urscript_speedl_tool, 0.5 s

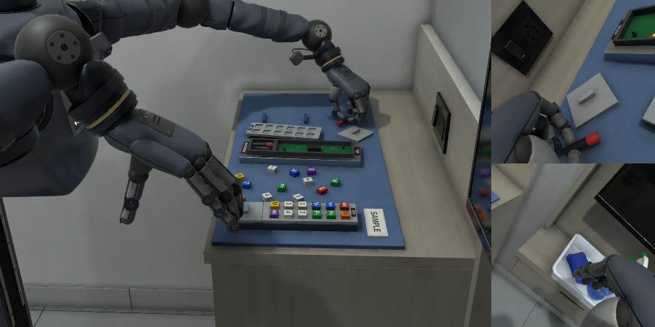R -86 383 612, 0 100 0, 100 0 0, 96, tips 15 -12 123, 21 106 124, 4 106 125, -13 107 122, -28 104 102. L 227 632 1397, 3 100 -2, -74 3 67, 0, tips 18 -34 106, 19 -55 108, 6 -43 73, -10 -40 65, -21 -39 59. Base. Camera 643, -1 47 89, 100 3 0

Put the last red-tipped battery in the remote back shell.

speedl(in_tool([0.000, 0.000, 0.000, 0.00, 0.00, 0.00]), a=5) # right
rq_move(0) # right
set_thumb([0.000, 0.000, 0.000]) # right
set_index([0.000, 0.000, 0.000]) # right
set_middle([0.000, 0.000, 0.000]) # right
set_ring([0.000, 0.000, 0.000]) # right
set_little([0.000, 0.000, 0.000]) # right
speedl(in_tool([0.141, 0.016, -0.076, 0.01, 0.02, 0.63]), a=5) # left
rq_move(255) # left
set_thumb([-0.001, -0.006, -0.001]) # left
set_index([-0.001, 0.005, -0.002]) # left
set_middle([0.000, 0.000, -0.008]) # left
set_ring([0.000, 0.000, -0.008]) # left
set_little([0.002, -0.003, -0.005]) # left
set_base([0.000, 0.000, 0.000])
